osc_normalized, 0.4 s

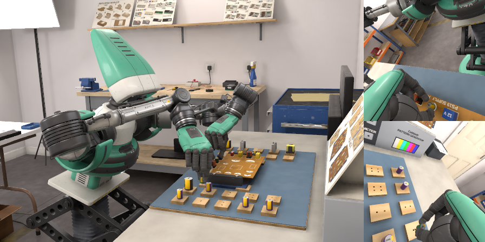R 524 -244 931, 3 -2 -100, 72 -69 3, 0, tips 15 35 124, 16 56 126, 6 44 65, -9 41 58, -21 40 53. L 492 -4 919, 1 -2 -100, 66 75 -1, 7, tips 15 -31 124, 16 -61 125, 7 -45 64, -10 -42 56, -22 -41 51. Base. Camera 834 -1153 1282, -37 91 -20, 93 37 -3

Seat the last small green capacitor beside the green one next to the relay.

[-0.009, 0.170, 0.004, 0.007, 0.004, 0.789, 1.00, 0.000, 0.000, 0.000, 0.000, 0.000, 0.000, 0.000, 0.007, -0.011, -0.003, 0.012, -0.008, -0.004, 0.010, -0.011, 0.208, 0.432, 0.103, 0.003, 0.015, 0.560, 0.75, 0.000, 0.000, 0.000, 0.000, 0.000, 0.000, 0.000, 0.009, 0.045, 0.003, 0.009, 0.055, 0.001, 0.009, 0.028, 0.000, 0.000, 0.000]
